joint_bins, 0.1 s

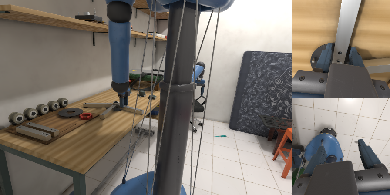R joints 69 -2 115 0 -113 -34, 199 -523 127, 0 0 -100, -57 -82 0, 76. L joints -29 7 88 0 -95 -123, 430 18 39, 0 0 -100, -46 89 0, 42. Torso joints 720. Base. Camera -716 576 483, 80 -53 -29, -54 -84 5

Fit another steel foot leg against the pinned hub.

128 128 128 128 128 128 206 130 125 142 128 117 134 113 128 128 128 128
